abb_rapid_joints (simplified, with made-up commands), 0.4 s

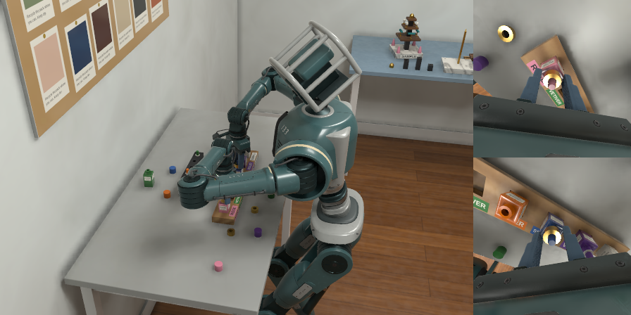R joints 85 55 -96 131 -99 84 35, 328 -184 83, 0 0 -100, 68 -73 0, 35. L joints 85 25 -97 120 -97 85 -37, 328 43 81, -1 0 -100, 74 -67 -1, 35. Torso joints 391. Base. Camera -51 1496 1208, 19 -82 -54, -98 -22 0
T_ROB_R: MoveAbsJ [84.6,54.6,-96.2,131.4,-99.2,84.1,34.6], v10, fine, tool0;
T_ROB_R: g_MoveTo 34.5;
T_ROB_L: MoveAbsJ [85.5,24.9,-96.8,119.7,-97.4,84.6,-36.9], v10, fine, tool0;
T_ROB_L: g_MoveTo 34.7;
Set_torso [390.6];
Set_base [0.0,0.0,0.0];

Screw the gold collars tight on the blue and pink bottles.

T_ROB_R: MoveAbsJ [87.5,54.6,-99.3,131.5,-98.3,82.3,-20.0], v40, fine, tool0;
T_ROB_L: MoveAbsJ [83.7,25.1,-94.9,119.8,-98.2,86.5,18.0], v20, fine, tool0;
Set_base [0.0,-0.1,0.0];
